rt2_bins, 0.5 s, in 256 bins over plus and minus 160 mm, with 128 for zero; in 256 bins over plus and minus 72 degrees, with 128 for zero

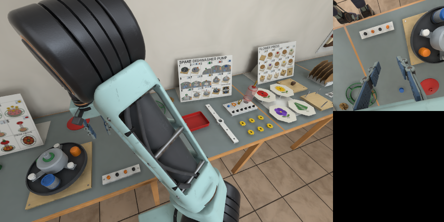R 448 267 212, -1 0 -100, -2 100 0, 51. Base. Camera -3 110 727, 67 -22 -71, -31 -95 0

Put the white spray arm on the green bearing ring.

0 132 36 114 128 128 128 152 128 128 128
